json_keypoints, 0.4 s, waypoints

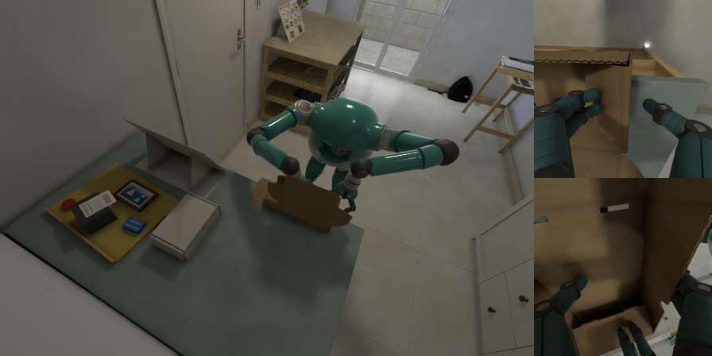R 510 -32 885, -24 33 -91, -96 2 27, 100, tips 0 -59 145, 12 59 147, -12 58 146. L 518 112 911, 15 -9 -98, 3 100 -9, 55, tips 0 35 140, 12 -38 142, -12 -36 142. Base. Camera 1229 69 1794, -61 -25 -75, -45 89 7
{"right": {"points": [539.2, -72.0, 994.6, 567.9, -33.8, 869.2, 451.9, -31.1, 901.2], "thumb": [0.0, -59.1, 144.9], "index": [11.5, 58.9, 146.7], "middle": [-11.5, 57.8, 146.2]}, "left": {"points": [500.4, 122.6, 1028.8, 519.5, 149.4, 907.4, 517.2, 74.4, 913.8], "thumb": [0.0, 35.5, 140.1], "index": [11.5, -37.6, 142.3], "middle": [-11.5, -36.1, 141.9]}, "base": [0.0, 0.0, 0.000]}

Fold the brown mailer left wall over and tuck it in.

{"right": {"points": [541.5, -70.5, 982.2, 563.4, -33.9, 855.7, 451.8, -31.0, 891.4], "thumb": [0.0, -57.6, 145.8], "index": [11.5, 58.4, 147.0], "middle": [-11.5, 56.1, 146.6]}, "left": {"points": [501.5, 120.3, 1028.0, 517.0, 149.5, 906.6, 519.0, 74.2, 912.3], "thumb": [0.0, 35.3, 139.9], "index": [11.5, -36.9, 142.6], "middle": [-11.5, -36.3, 141.8]}, "base": [0.6, 0.0, 0.000]}
